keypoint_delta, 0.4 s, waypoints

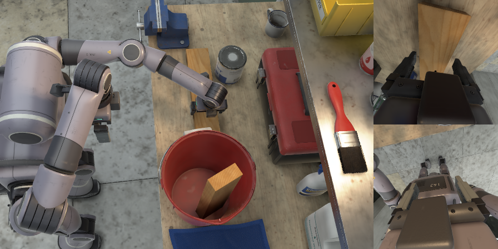R -142 966 437, 0 100 0, 10 0 -100, 94. L 162 1383 675, -3 98 21, -99 -1 -10, 94. Camera 1449, 6 91 41, 100 -7 0

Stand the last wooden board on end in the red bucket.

R500500500 L501551501
